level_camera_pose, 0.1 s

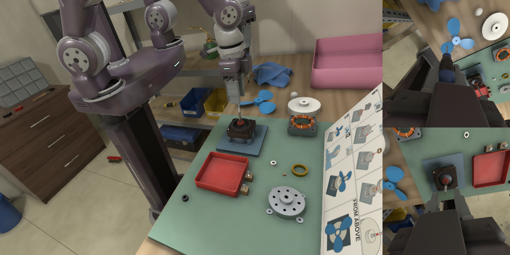R 67 310 551, 1 100 0, -46 0 -89, 34. L 144 240 808, 0 100 0, 41 0 -91, 29. Base. Camera 497, -14 57 81, 97 24 0
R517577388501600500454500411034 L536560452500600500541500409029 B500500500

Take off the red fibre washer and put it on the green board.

R517584388501600500454500411034 L536560452500600500541500409000
